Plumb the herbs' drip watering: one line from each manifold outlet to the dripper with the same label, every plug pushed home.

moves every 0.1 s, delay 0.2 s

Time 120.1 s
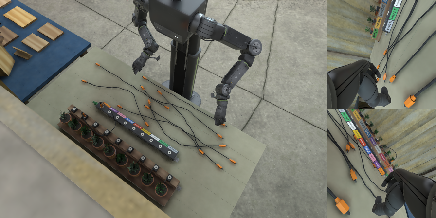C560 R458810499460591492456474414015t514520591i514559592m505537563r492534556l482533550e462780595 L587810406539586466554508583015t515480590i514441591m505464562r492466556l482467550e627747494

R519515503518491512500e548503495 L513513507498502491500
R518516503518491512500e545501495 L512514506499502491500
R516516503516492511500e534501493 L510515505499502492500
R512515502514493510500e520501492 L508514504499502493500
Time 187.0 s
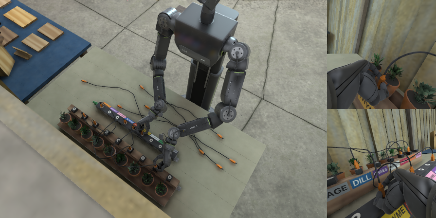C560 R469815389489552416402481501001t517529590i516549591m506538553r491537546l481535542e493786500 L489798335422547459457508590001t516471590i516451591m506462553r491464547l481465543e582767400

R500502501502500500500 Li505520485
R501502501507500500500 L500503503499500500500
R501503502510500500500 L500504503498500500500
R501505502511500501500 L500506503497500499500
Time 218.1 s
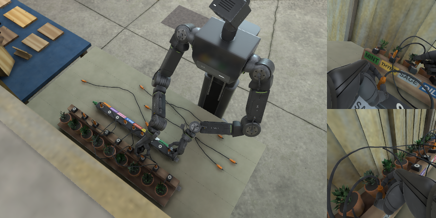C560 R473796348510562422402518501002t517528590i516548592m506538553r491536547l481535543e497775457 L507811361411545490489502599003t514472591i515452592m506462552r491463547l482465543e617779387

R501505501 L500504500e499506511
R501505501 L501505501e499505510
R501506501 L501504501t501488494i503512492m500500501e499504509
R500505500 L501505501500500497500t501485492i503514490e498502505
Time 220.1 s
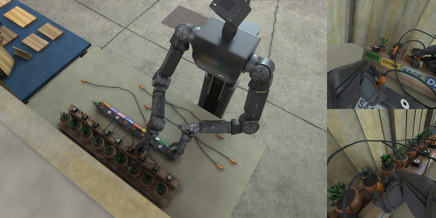C560 R474799348511565425402520502000t520530590i515548591m506538553r491536547l481535543e498775456 L508814361418557490490503599002t514472591i516452592m506462553r491463547l482465542e615781390

R503506501509500507500 L503509501496500491500
R502507500506500507500 L503511501496500493500
R501509500505501506500 L503512501495499494500
R500511500504501505500 L502513501496499495500
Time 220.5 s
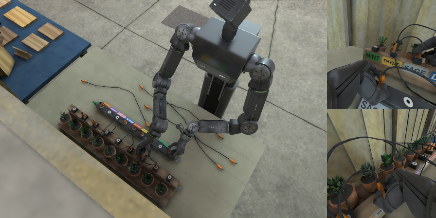C560 R475801349506574433401512504000t519530590i515548591m506538553r491536547l481535543e499774453 L508816361424564487490508599002t517471591i516452592m506462553r491463547l482465543e613780390

R500512501504501505500 L502512500496499495500
R500512501504500504500t497520487 L502512500498500496500t500478484i504520484
Rt499521486i505480486 L502512500499500497500
hold
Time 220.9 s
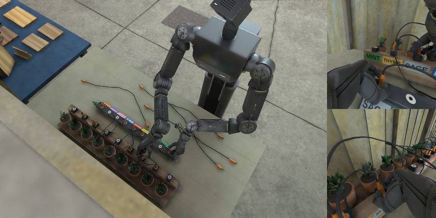C560 R475802349501576436400506505000t520530589i516547590m506538553r491536547l481535543e499773451 L508817361428567483490514599002t519471590i516452591m506462553r491463547l482465543e612781391

hold
R500510499501501500500
hold
hold
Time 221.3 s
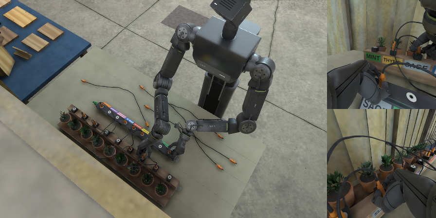C560 R475802349501577437400505505000t522530589i516547589m506538553r491536547l481535543e499773451 L508817361428568483490515598001t520470590i516451591m506462553r491463547l482465543e612781391

hold
hold
hold
hold
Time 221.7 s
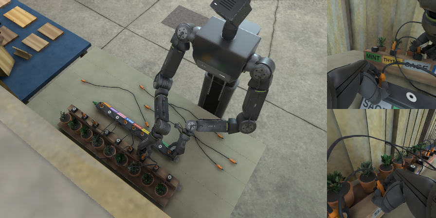C560 R475802349500577437400505505000t523530589i516547589m506538553r491536547l481535543e500773451 L508817361428568483490515598001t520470590i516451591m506462553r491463547l482465543e612781391

hold
R500506500
R500503500
R500501501e496500502
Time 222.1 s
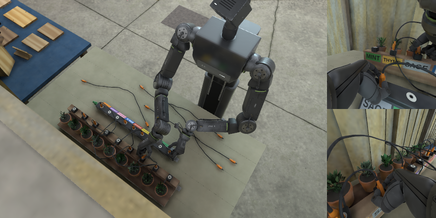C560 R475802350500577437400505505000t523530589i516547589m506538553r491536547l481535543e500773451 L508817361428568483490515598001t520470590i516451591m506462553r491463547l482465543e612781391

R500499500
R500499500
R500498499
R500496499
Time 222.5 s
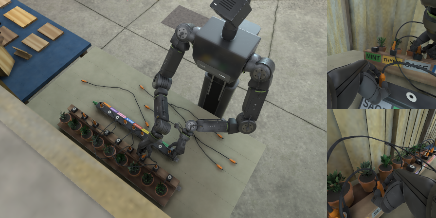C560 R475802350501578437400505505000t522530589i516547590m506538553r491536547l481535543e498773451 L508817361428568483490515598001t521470590i516451591m506462553r491463547l482465543e612781391

R499493499
R500491499t497519487i504481487
R500490500t497515491i504484490m500500499r500501499l501501499
R500491500t497510494i503488493
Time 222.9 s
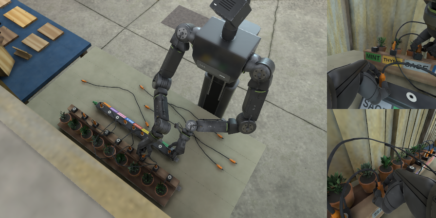C560 R475800350500578437400505505000t520530590i515548591m506538553r491536547l481535543e498773451 L508817361428568483490515598001t521470590i516451591m506462553r491463547l482465543e612781391

R500492499t497509495i502489494
R500493499
R500495499l500500501
R500497500t501512494
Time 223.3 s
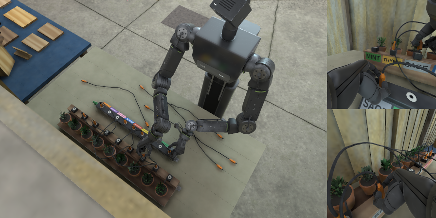C560 R475797350500578437400505505002t517528590i518548592m506538552r491537546l482536542e498772451 L508817361428568483490515598001t521470590i516451591m506462553r491463547l482465543e612781391

hold
Rt504512494i498489492r500499501
hold
hold
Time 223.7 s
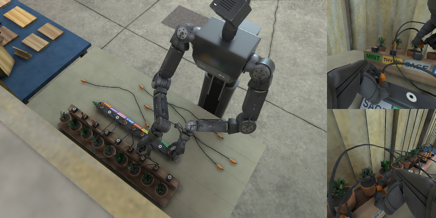C560 R475796350500578437400505505002t516528590i519548592m506538552r491537546l481536543e498772451 L508817361428568483490515598001t521470590i516451591m506462553r491463547l482465543e612781391

hold
Rt503512494i501490494m500500501
R501501498
hold
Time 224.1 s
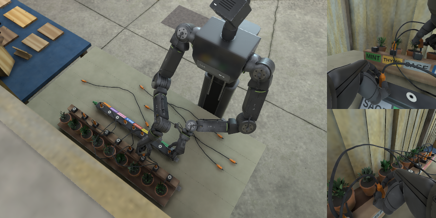C560 R475796350500578437400505505002t518528590i516548591m506538552r492536547l481536543e498772451 L508817361429568483490515598001t521470590i516451591m506462553r491463547l482465543e612781391

R500501498t501511495i502491495
R500501499
hold
hold
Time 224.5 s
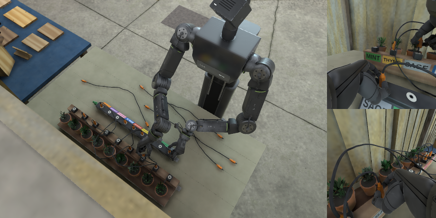C560 R475796350500578437400505505002t521528590i517548591m506538553r492536547l481536543e498772451 L508817361429568483490515598001t521470590i516451591m506462553r491463547l482465543e612781391

R500500499496499503500
R499500499492498507500
R498501499489497510500
R498501499488497510500
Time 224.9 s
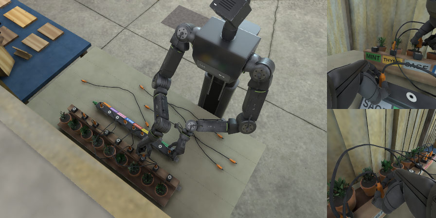C560 R474796349499575434400502504002t521528590i517548591m506538553r492536547l481536543e498773452 L508817361429568483490515598001t521470590i516451591m506462553r491463547l482465543e612781391

R499501499488497510500
R499501499488498510500e499505512
R499502500488498511500
R498502500488498511500
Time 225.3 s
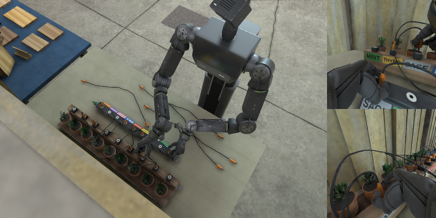C560 R474796349492565424400490502002t521528590i517548591m506538553r492536547l481536543e498775456 L508817361429568483490515598001t521470590i516451591m506462553r491463547l482465543e612781391

R498501499488497510500
R498501499489497510500
R498502499490498509500
R499501499492498507500i501490494
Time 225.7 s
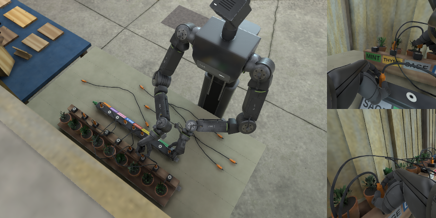C560 R473796348488552416402478501002t521528590i517548591m506538553r492536547l481536543e498777460 L508817361429568483490515598001t521470590i516451591m506462553r491463547l482465543e612781391

R500501499494499504500
R500500499497499502500
hold
hold
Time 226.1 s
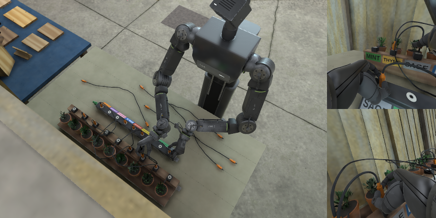C560 R472796348486545412404472501002t521528590i517548591m506538553r492536547l481536543e499778461 L508817361429568483490515598001t521470590i516451591m506462553r491463547l482465543e612781391

hold
R500503499500500498500
R499506499500501496500
R499507499
R500507499
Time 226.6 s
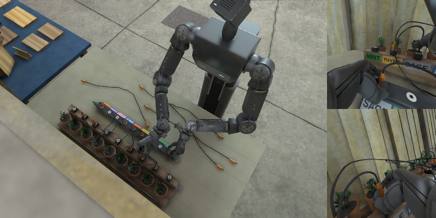C560 R472796348487545412404473501002t521528590i517548591m506538553r492536547l481536543e499778460 L508817361429568483490515598001t521470590i516451591m506462553r491463547l482465543e612781391

R500507499
R501507499
R500506499
R500506499t499512494i501489493
